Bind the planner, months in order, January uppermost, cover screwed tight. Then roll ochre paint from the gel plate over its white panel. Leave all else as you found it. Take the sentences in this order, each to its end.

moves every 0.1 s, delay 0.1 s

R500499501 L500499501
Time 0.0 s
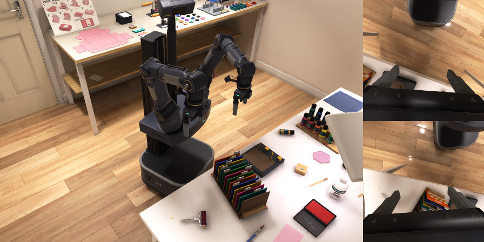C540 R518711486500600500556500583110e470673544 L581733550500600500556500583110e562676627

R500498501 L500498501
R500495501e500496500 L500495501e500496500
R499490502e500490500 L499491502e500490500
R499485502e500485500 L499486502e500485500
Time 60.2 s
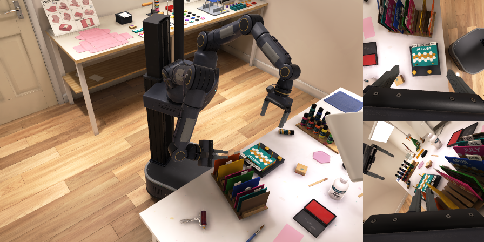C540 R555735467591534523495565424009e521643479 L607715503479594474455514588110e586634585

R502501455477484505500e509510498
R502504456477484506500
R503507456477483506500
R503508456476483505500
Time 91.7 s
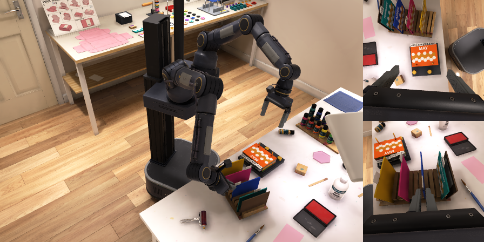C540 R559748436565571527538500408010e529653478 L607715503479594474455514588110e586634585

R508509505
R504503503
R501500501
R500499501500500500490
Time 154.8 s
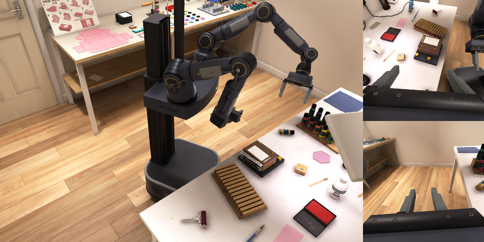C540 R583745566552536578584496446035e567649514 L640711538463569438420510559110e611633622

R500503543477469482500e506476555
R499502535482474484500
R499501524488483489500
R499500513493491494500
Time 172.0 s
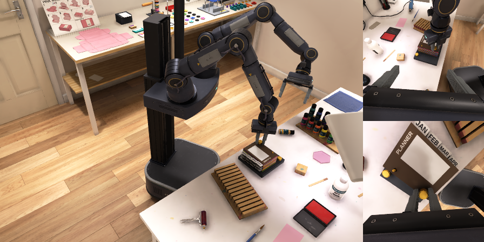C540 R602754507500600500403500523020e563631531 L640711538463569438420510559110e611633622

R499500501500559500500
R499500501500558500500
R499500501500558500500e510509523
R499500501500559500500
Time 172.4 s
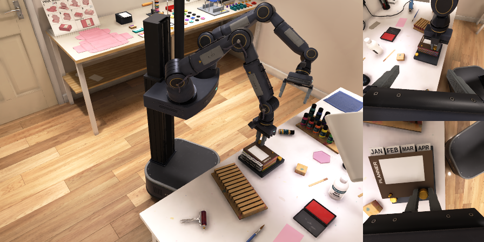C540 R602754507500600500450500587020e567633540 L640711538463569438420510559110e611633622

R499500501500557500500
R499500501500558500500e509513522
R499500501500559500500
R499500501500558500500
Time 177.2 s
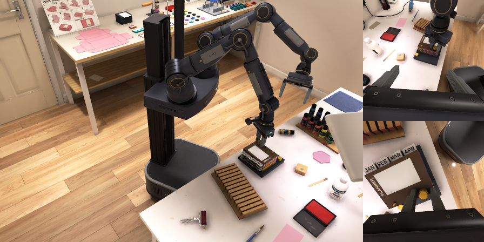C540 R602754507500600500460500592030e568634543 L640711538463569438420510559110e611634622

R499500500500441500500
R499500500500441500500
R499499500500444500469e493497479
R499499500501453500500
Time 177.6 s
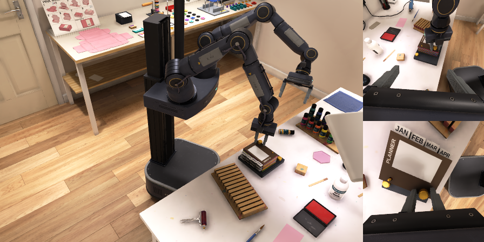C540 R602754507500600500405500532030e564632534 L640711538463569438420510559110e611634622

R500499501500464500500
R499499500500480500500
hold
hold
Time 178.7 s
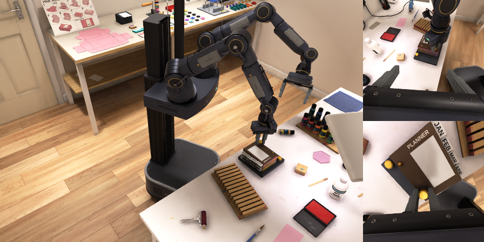C540 R602754507500600500401500489020e562631528 L640711538463569438420510559110e611633622

R499499500500542500500
R499499501500552500500
R499499501500558500500
R499499501500559500500e511507524
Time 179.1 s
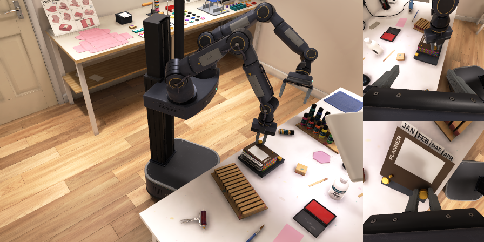C540 R602754507500600500409500541020e564632534 L640711538463569438420510559110e611633622

R499499501500558500500
R499499500500559500500
R499499500500559500500e509511523
R499499500500559500500
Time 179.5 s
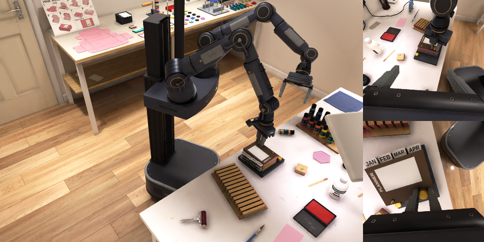C540 R602754507500600500469500595020e568634543 L640711538463569438420510559110e611633622

R499499501500558500500
R499499500500558500500
R499499500500560501500e509516522
R499499500500559501500
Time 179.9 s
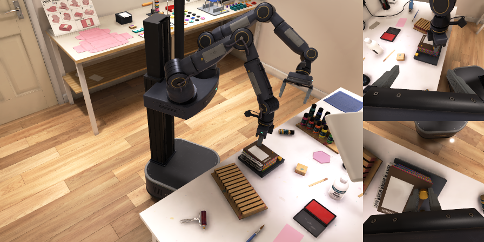C540 R602754507500600500550499587020e571638552 L640711538463569438420510559110e611633622

R499500501500560500500
R499499500500558500500e506516518
R499499500500559501500
R499499500500559501500
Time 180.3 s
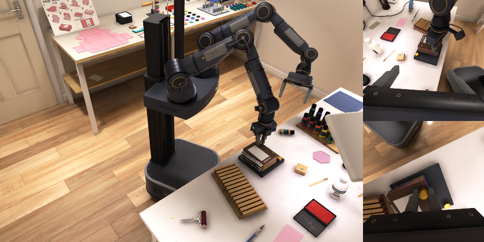C540 R602754507500600501598500522020e574644559 L640711538463569438420510559110e611633622

R499499500500559500500e505516514
R499499500500559500500
R499500500500559501500
R499499500500559501500e503514510
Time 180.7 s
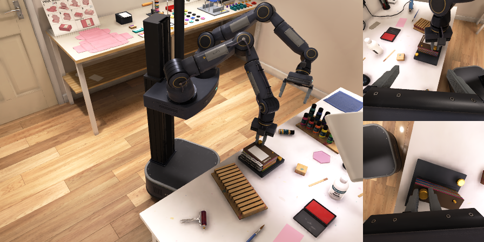C540 R602754507501600500582500442020e576650566 L640711538463569438420510559110e611633622

R499499501500559500500
R499499501500557500511e503515509
R499499501500548500500
R499499500500537500500
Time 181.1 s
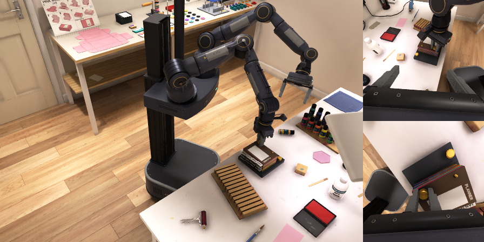C540 R602754507500600500512500401020e577655570 L640711538463569438420510559110e611633622

R499499500500521500500
hold
hold
R498500500500500500500
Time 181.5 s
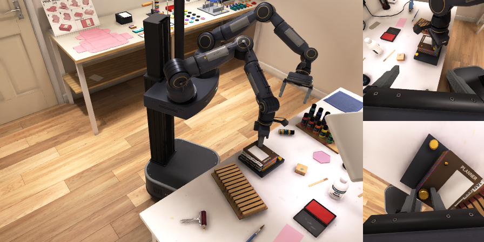C540 R602754507500600500478500402031e577657571 L640711538463569438420510559110e611633622

hold
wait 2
R499499500500487500500
R499499500500473500500e500498496
R500499500500458500500
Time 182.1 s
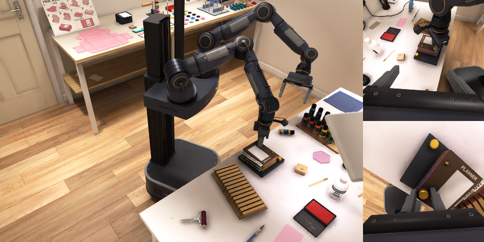C540 R602754507500600500484500401031e577657571 L640711538463569438420510559110e611633622

R500499500500448500500e499492492
R499499500500443500500
R498500500500442500500e499490490
R499499500500441500500
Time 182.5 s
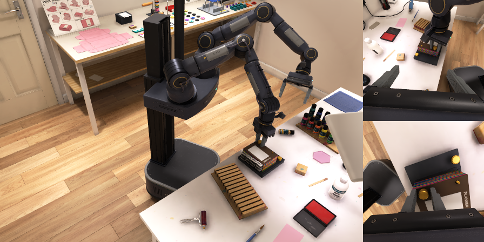C540 R602754507500600500550500413031e576653568 L640711538463569438420510559110e611634622

R499499500500441500500e498489488
R499499500501442500500
R499499500501442500500
R499499500500442500500e496488485
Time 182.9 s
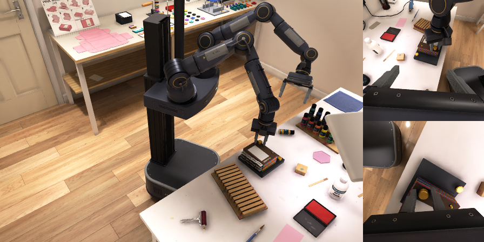C540 R602754507500600500598500479031e575648563 L640711538463569438420510559110e611633622

R499500500500442500500
R499500501500441500500e496489485
R499499500500441499500
R499499500500441500500e495489482
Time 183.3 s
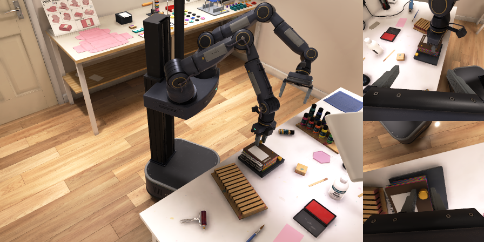C540 R602754507500600500582500558031e573642556 L640711538463569438420510559110e611633622

R499499500500442500500
R499499500500442500500e494491481
R499499500500441500500
R499499500500441500500
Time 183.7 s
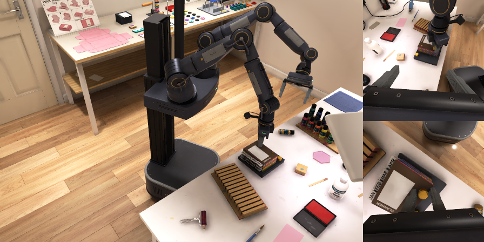C540 R602754507500600500513500599031e570637549 L640711538463569438420510559110e611633622

R499499500500441500500e493493478
R499499500500442500500
R499500501500442500500
R499500501500442500500e493496478
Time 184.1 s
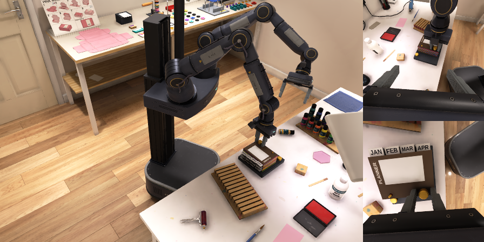C540 R602754507500600500434500575031e567633540 L640711538463569438420510559110e611633622

R499499500500444500469
R499499500500453500500
R499499500501463500500e495499487
R499499500501479500500
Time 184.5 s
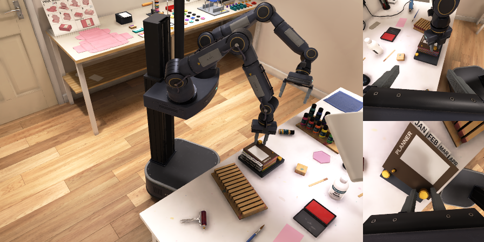C540 R602754507500600500400500508031e563631531 L640711538463569438420510559110e611633622

hold
hold
hold
hold
hold
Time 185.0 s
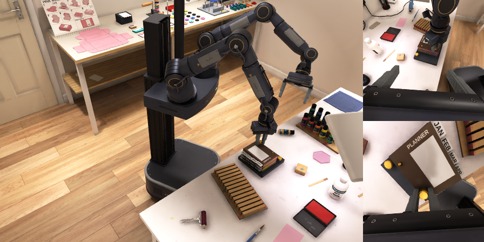C540 R602754507500600500401500490019e563631529 L640711538463569438420510559110e611633622

R499499501500513499500
R499499501500528499500
R499500501499543500500
R499500501500552500500
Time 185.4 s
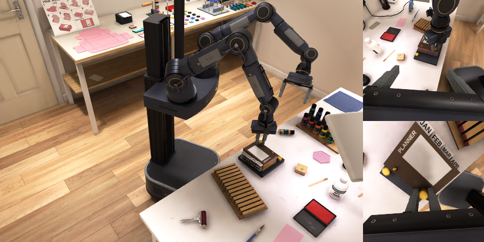C540 R602754507500600500401500515019e563631531 L640711538463569438420510559110e611633622

R499499501500557500500e510507523
R499499500500560500500
R499499500499559500500
R499499500500560500500e511511524
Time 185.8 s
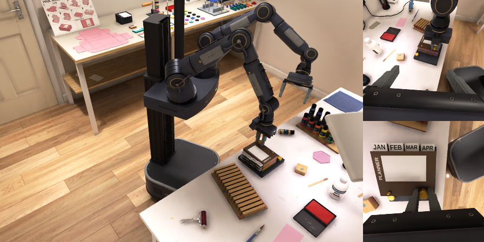C540 R602754507500600500443500582019e567633540 L640711538463569438420510559110e611634622

R499499500500558500500
R500500500500559501500
R499499500500559501500
R499499500500560500500e508515522
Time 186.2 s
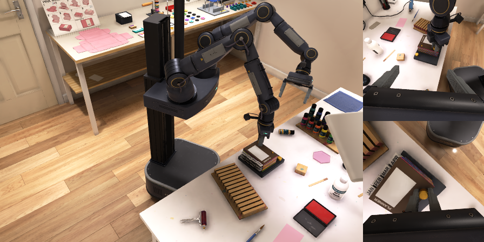C540 R602754507500600501523500597019e570637549 L640711538463569438420510559110e611633622

R499500500500559500500
R499500500499560500500
R499499501500559500500
R499499500500559500500e506515517
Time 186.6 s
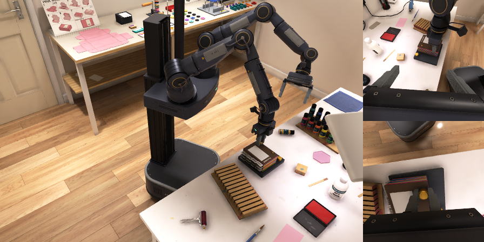C540 R602754507500600500588500547019e573642557 L640711538463569438420510559110e611634622

R499500500500558501500
R499500500500558501500e506518515
R499499500500560500500
R499499500500561500500e504516513
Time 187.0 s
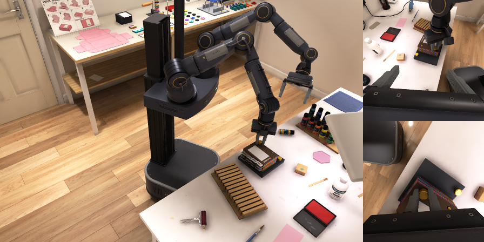C540 R602754507500600500594500467019e575648563 L640711538463569438420510559110e611633622

R499499500500560500500
R499500500500559500500e504516510
R499499500500558500500
R498499501500558501512e503515508
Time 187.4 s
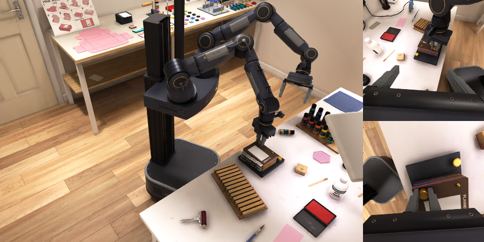C540 R602754507500600500538500408019e576654568 L640711538463569438420510559110e611633622

R499499501500549500500
R499499500500538500500
R499499500500521500500
R499499500500508500500
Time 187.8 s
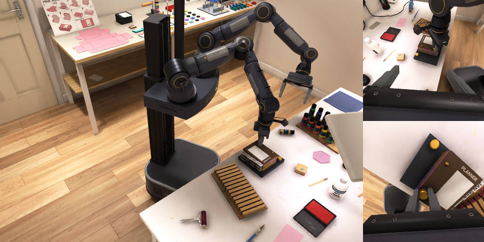C540 R602754507500600500476500403023e577658571 L640711538463569438420510559110e611633622

R499500500500501500500
hold
hold
hold
R499499500500487500500e500500500
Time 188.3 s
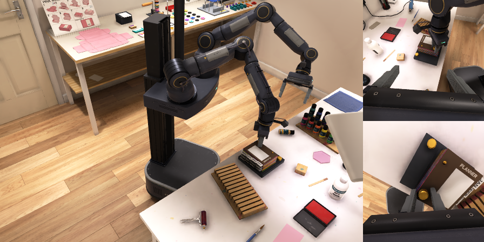C540 R602755507500600500474500404031e577658571 L640711538463569438420510559110e611633622

R499499500500473500500
R499499500500457500500e499493495
R499499500500447500500
R499499500500442500500e499490491
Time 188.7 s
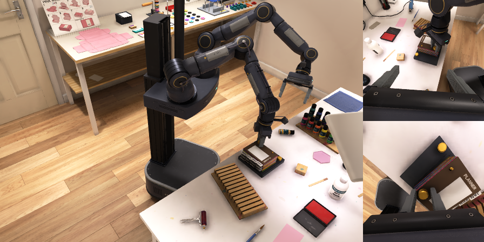C540 R602754507500600500508500400031e577656570 L640711538463569438420510559110e611633622

R499499501501441500500
R499500500501441500500e498489489
R499500500500441500500
R499499500500441499500e497488488
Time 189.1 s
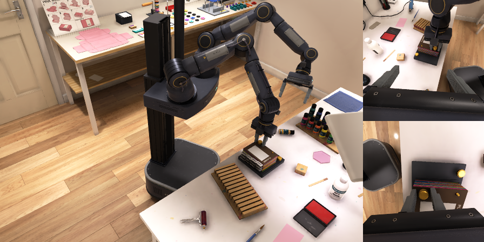C540 R602754507500600500579500438031e576651566 L640711538463569438420510559110e611633622

R499498500500440499500
R498499500500440500500
R499500500500440500500e497489484
R499500500500441500500
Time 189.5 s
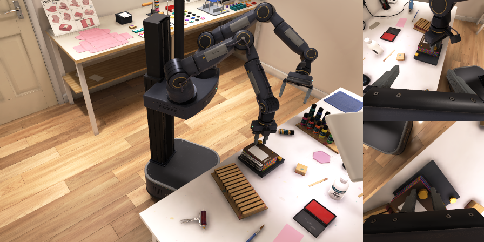C540 R602754507500600500599500517031e574645561 L640711538463569438420510559110e611633622

R499499500500441500500
R499499500500440500500e495488481
R499499500500441500500
R499499501500441500500
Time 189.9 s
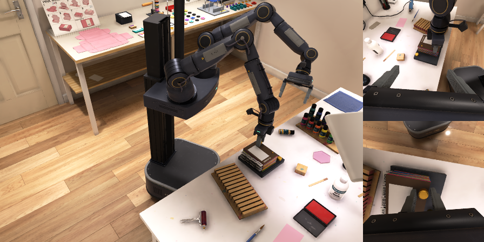C540 R602754507500600500553500585031e572640554 L640711538463569438420510559110e611633622

R499499500500441500500e493491479
R499499500500441500500
R499500500500441500500
R499499500500440500500e493493478
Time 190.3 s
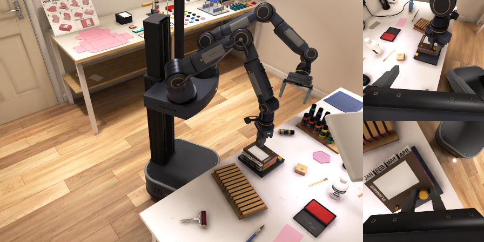C540 R602755507500600500473500596031e569635545 L640711538463569438420510559110e611634622

R499499500500441500500
R499499501500441500500
R499499500500443499469e493497479
R499500500500452500500
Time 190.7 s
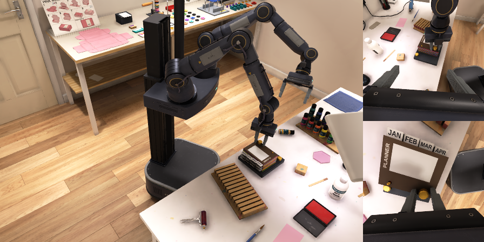C540 R602754507500600500409500542031e565632536 L640711538463569438420510559110e611633622

R499499501500464500500
R500499501500479500500
hold
hold
